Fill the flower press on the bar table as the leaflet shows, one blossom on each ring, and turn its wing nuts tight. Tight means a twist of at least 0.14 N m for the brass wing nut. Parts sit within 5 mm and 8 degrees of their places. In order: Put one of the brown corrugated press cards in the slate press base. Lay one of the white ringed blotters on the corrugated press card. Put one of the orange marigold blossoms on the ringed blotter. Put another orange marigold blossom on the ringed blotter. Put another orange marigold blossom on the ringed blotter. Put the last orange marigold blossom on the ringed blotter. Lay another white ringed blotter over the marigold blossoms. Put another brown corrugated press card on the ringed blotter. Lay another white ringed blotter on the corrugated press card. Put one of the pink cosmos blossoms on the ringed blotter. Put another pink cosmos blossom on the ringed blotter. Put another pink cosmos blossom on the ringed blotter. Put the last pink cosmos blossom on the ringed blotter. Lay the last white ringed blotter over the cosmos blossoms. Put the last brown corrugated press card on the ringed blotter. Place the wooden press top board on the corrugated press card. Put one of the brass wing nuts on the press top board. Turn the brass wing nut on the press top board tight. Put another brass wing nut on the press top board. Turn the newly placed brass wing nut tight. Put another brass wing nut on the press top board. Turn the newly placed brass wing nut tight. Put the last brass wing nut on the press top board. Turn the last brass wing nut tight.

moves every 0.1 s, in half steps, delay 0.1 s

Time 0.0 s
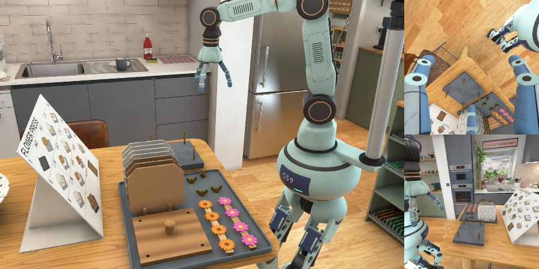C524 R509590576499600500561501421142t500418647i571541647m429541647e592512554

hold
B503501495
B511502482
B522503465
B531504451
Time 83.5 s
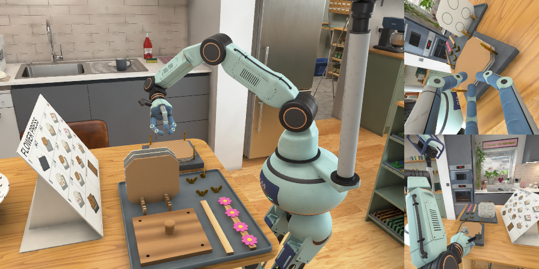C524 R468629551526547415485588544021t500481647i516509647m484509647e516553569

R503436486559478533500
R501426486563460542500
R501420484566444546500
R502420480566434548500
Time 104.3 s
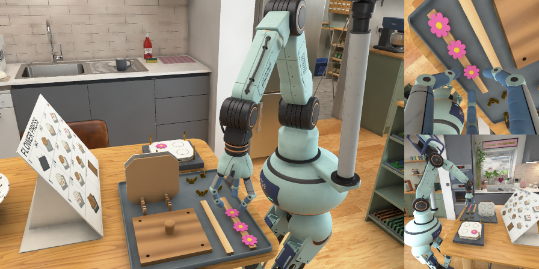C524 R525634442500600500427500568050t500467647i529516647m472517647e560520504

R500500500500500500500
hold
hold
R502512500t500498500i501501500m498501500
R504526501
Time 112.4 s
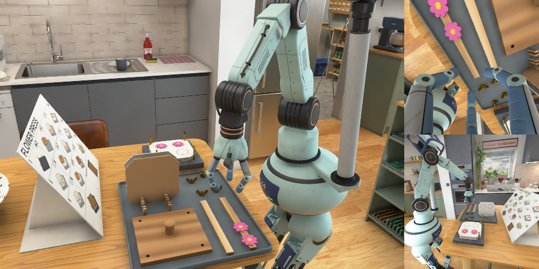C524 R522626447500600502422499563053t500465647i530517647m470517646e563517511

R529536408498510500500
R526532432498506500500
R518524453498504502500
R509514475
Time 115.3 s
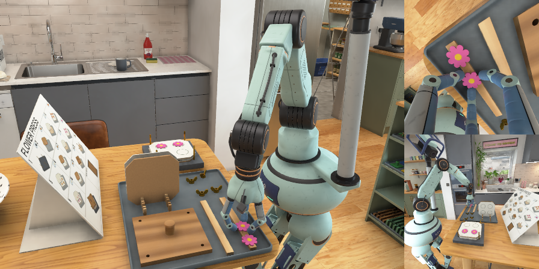C524 R531642428500600500427500568033t500476646i521512646m478513646e559526492

R480448529
R462444554
R449446577
R444452595
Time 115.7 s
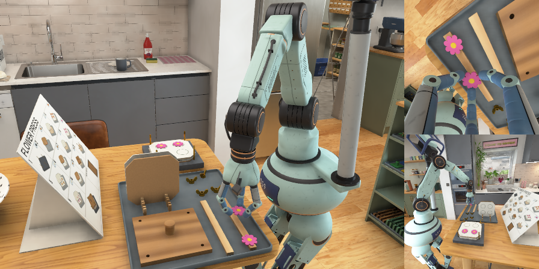C524 R525630437500600499427500568033t500476646i521512646m478513646e560520504

R444462605
R444472613
R448484616
R449494616
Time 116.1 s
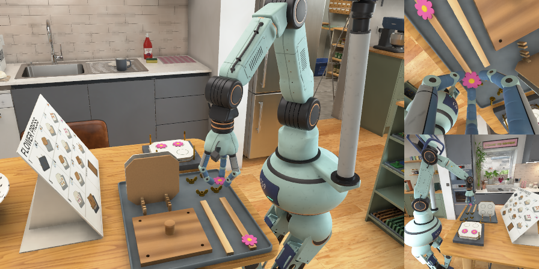C524 R513623460500600499427501568033t500476646i521512646m478513646e563515518

R443498617
R438500612
R431502608502500500500
R426502603
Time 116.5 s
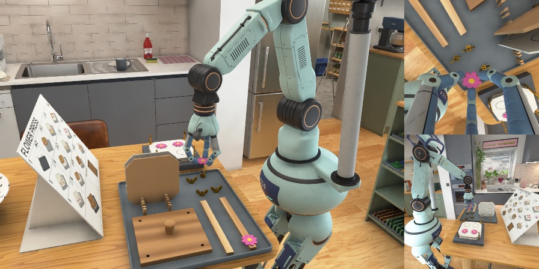C524 R502622483500600499427501568033t500476646i521512646m478513646e563514524

R417502597502500500500
R412502590
R412502578
R422502563
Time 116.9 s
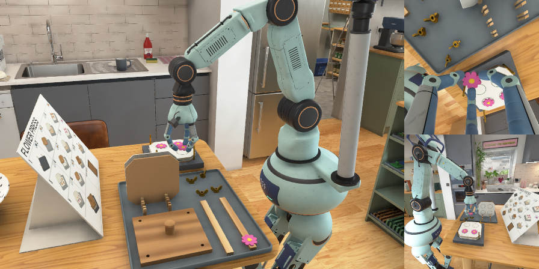C524 R483622507501600499427501568033t500476646i521512646m478513646e553517527

R437502548
R454502535i489495496
R476502516
hold
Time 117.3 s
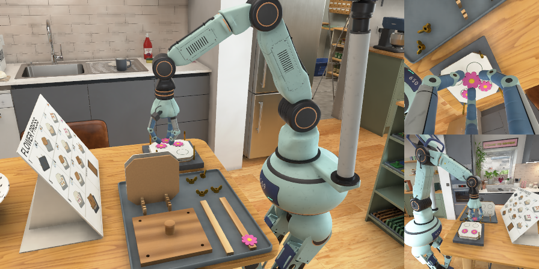C524 R470622516501600500427501568033t500476646i521512646m478513646e546520529

R500500500
hold
hold
R500520498
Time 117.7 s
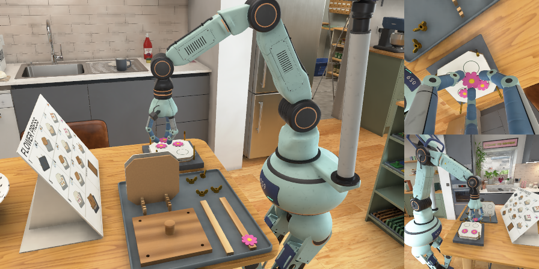C524 R470622516500600500427500568033t500476646i520513646m478513646e546520529

R500538498
R500540498
R500534500
R502528500
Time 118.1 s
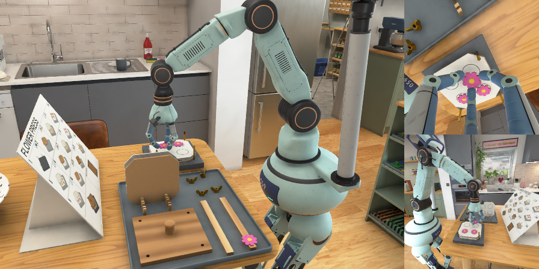C524 R470629516500600500427500568033t500476646i520513646m478513646e544521528

R502520500t500506498i492495497m508496497
R500512500t500502499i497498499m503498499
R500506500t500499500i501501500m499501500
R500502500t500497500i503502500m497501500
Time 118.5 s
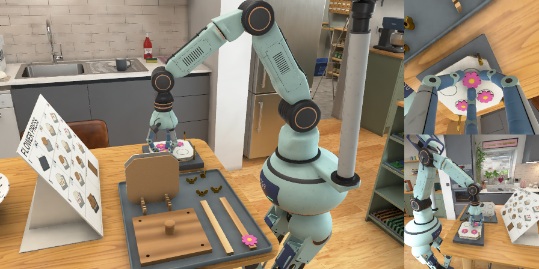C524 R470633516500600500427500568034t500476646i521513647m477513646e542523528

Rt500495500i504503500m496502500
Rt500494500i505503500m495503500
Ri504502500m498502500
R500496500t500496500i504502500m498502500
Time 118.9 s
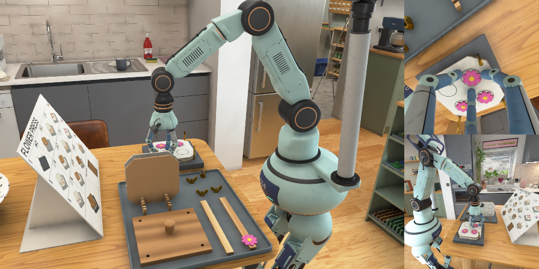C524 R470634516500600500427500568042t500471647i525515647m474515647e542523528

R503480496i503501500m499501500
R506458493
R509434486i501500500
R519422475
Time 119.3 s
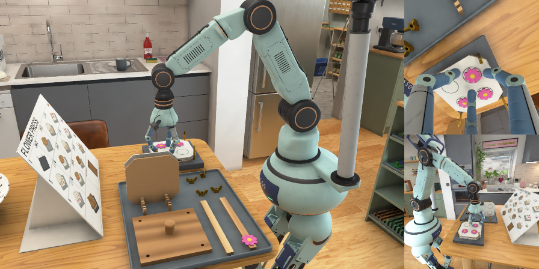C524 R471627515500600500427500568050t500467647i529517647m472517647e546520528

R545440450
R571466425
R584488411
R586498408
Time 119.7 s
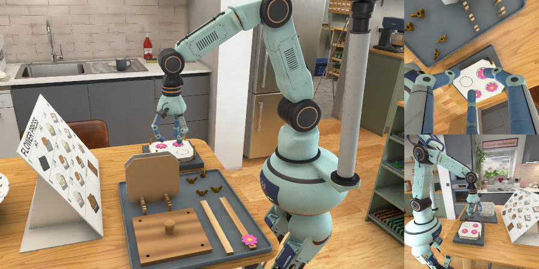C524 R482616502499600500427499568050t500467647i529517647m472517647e558515526

R586500408
R587500406
R582500400
R576502399
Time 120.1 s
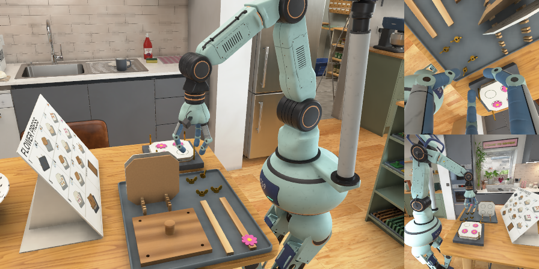C524 R501616482499600501427499568050t500467647i529517647m472517647e566513524

R568502396
R566502389
R558502387
R552502384
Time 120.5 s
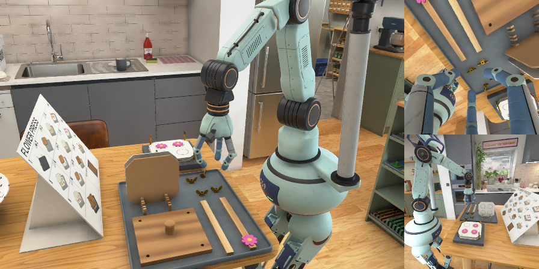C524 R516616458499600500427499568050t500467647i529517647m472517647e565514517

R547502381
R543504380
R543514380
R541528390500502500500
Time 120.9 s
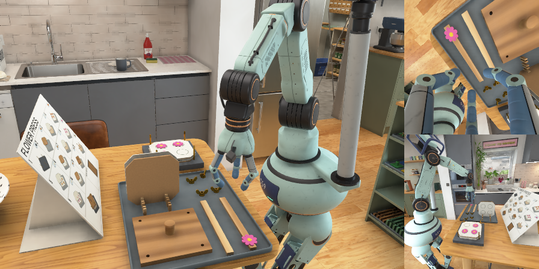C524 R526616432500600500427500568050t500467647i529517647m472517647e562520501

R531554417
R521574447498500500500
R514570472
R509554486
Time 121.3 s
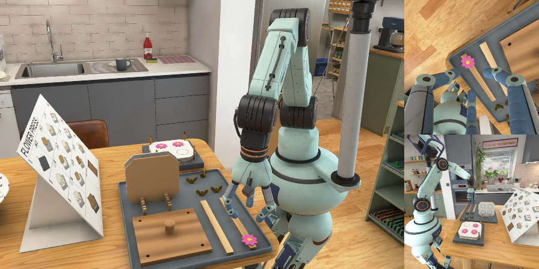C524 R532626417500600501427499568050t500467647i529517647m472517647e561527490

R503530495
hold
hold
hold
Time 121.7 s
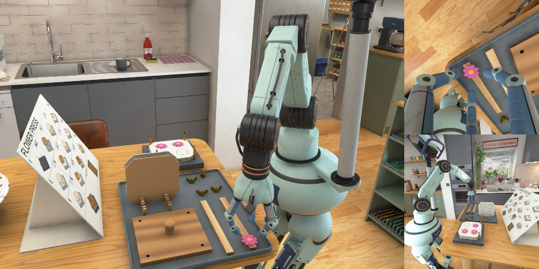C524 R533634415500600500427500568050t500467647i529517647m472517647e560529487

hold
R502514502
R505526505
R505528505
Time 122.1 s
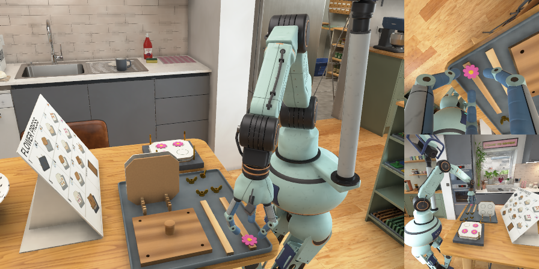C524 R534636416500600500427500568050t500467647i529517647m472517647e560530486

R503526505
R500524502
R500522500t500505500i495497500m504497500
R502514500
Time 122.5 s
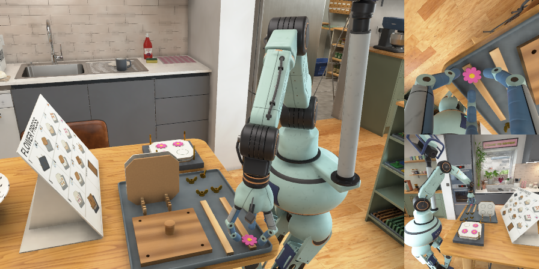C524 R534641416500600500427500568050t500467647i529517647m472517647e559531484

R502506498t500505500m504497500
R502502498t500505500i495497500m504498500
Rt500505500i495497500m504498500
R502500500t500500501i499499500m504498500
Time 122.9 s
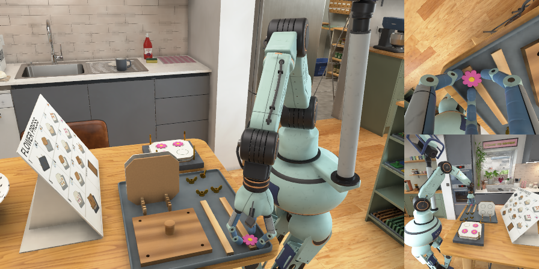C524 R534643416500600500427500568038t500473647i524514647m476513647e559532484

R504500501t500499500m504498500
Rt500502499i498498499m501500500
Rt500506498i493496497m504498498
Rt500509497i489494496m507496497
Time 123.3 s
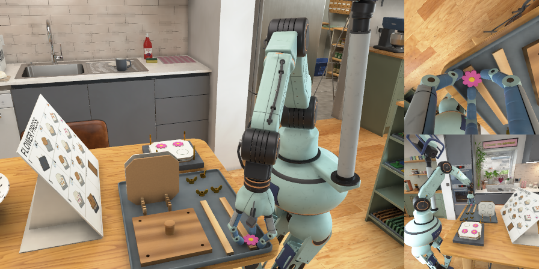C524 R535643416500600500427500568037t500473647i524514647m479512647e559532484

hold
Rm507496497
Ri491493497
R500496500
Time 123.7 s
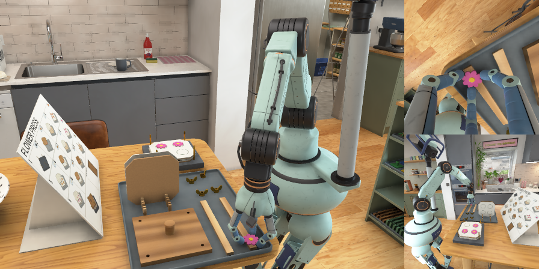C524 R535643416500600500427500568034t500475647i522514647m479512646e559532484

R498478500
R496458507
R484446536500504500500
R468442567500508500500
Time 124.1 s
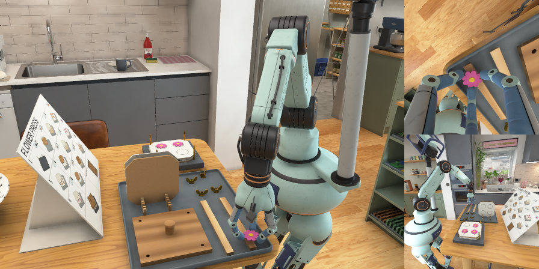C524 R535638417500600500427500568034t500475647i522514647m479512646e560530486

R455442591500512500500
R448450606500514500500t500508497i490492495m508496497
R446464613500514498500t500509497i489491495m509495496
R445476619502514498500t500510497i488491494m510495496
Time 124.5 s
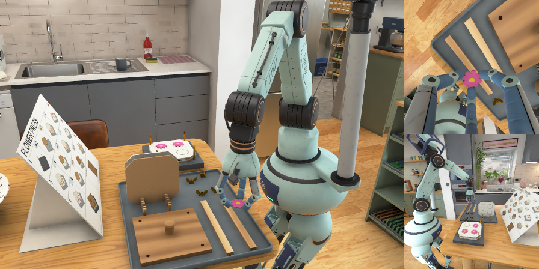C524 R524625438500600499434501575034t500475647i522513647m479512646e561518507

R442486623502514500500
R440494622502514500500
R440500622502514500500
R440502620502514500500
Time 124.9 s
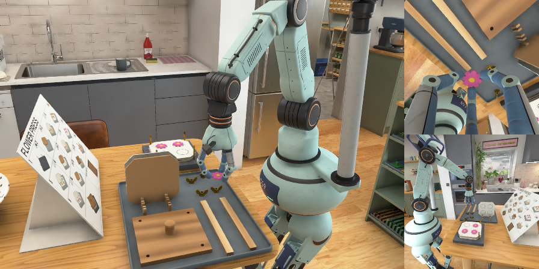C524 R512622465501600499442501582033t500475647i522513647m480512646e564514520

R442500621504514501500
R442500623504514501500
R442500621502514500500
R440502620502514500500
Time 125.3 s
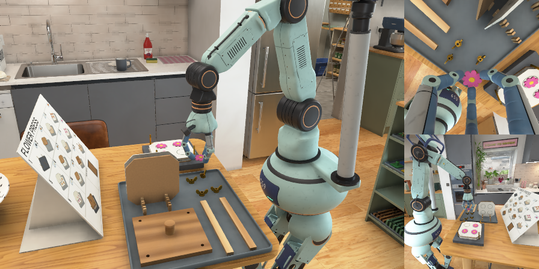C524 R499622492501600499451501587033t500475647i522513647m480512646e564513527

R444502611502514500500
R453502599504512501500
R461502578504508503500
R472500556502506502500
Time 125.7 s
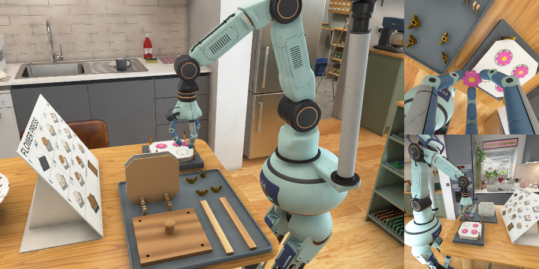C524 R490622513501600499459501591033t500475647i522513647m480512646e561514530

R486500530
Rt500507497i491493496m506496497
Rm506496498
hold
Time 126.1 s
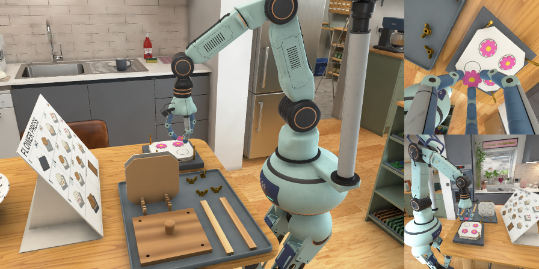C524 R486622521500600500462500592034t500475647i522513647m480512646e559514531

hold
R499520504502500500500
R499538506
R499542504
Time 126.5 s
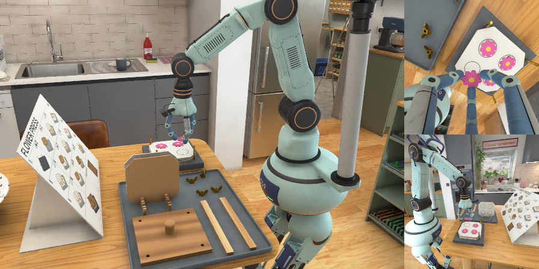C524 R486624521500600500462500592034t500475647i522513647m479512646e558514531

R500536502
R500528500
R500522500500500500500t500506498i494495497m505497498
R502514500t500502499i498498499m502499499
